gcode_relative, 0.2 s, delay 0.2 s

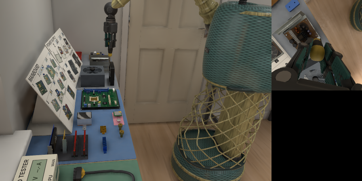R 799 -208 199, 0 -1 -100, -70 71 -1, 28. Base. Camera 808 1332 638, -12 -88 -45, -99 10 7

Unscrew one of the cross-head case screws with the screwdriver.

G91 G1 X1.4 Y-0.7 Z0.0 A0.2 B0.3 C24.5 S0.0
